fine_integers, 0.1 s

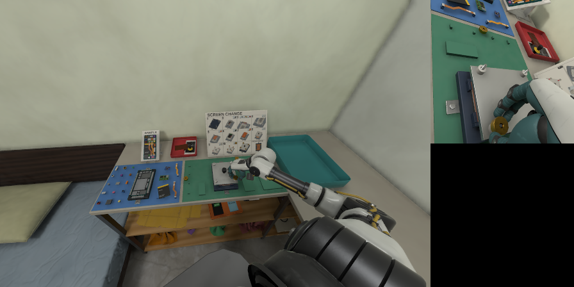R 397 -385 65, 0 0 -100, 91 42 0, 21, tips 16 33 123, 23 67 125, 7 69 125, -10 40 65, -21 39 59. Base. Head -32 40. Camera 70 -51 695, 64 -40 -65, -52 -85 0
39721,-38529,6548,-16851,-26475,42,2052,1601,3268,12293,2340,6735,12533,659,6905,12475,-983,4048,6538,-2111,3939,5911,0,0,0,-5509,6981

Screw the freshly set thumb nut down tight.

39900,-38486,6740,-16898,-26547,-109,1823,1501,3367,12193,2440,6735,12533,672,6916,12466,-986,4047,6511,-2081,3941,5911,-1,6,-5,-5480,6984
